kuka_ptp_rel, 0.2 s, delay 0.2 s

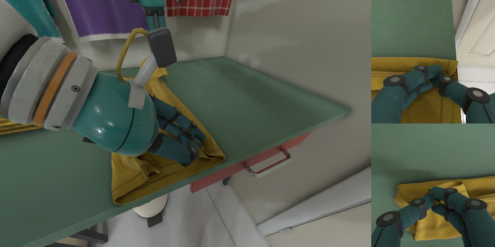R joints 93 26 -68 55 82 -89 -141, 594 -47 955, 8 0 -100, -99 -15 -8, 0, tips 0 -6 146, 12 5 147, -12 5 146. L joints 84 47 -95 128 -140 31 -50, 314 -68 889, 11 -71 -70, -99 -14 -1, 0, tips 0 3 144, 12 4 142, -12 -7 146. Torso joints 482. Base. Head -15 42. Camera 189 -22 1043, 72 -19 -67, -26 -97 0

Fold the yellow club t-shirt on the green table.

R: PTP_REL {A1 -1.31, A2 1.84, A3 0.37, A4 -0.17, A5 -0.28, A6 0.10, A7 1.62}
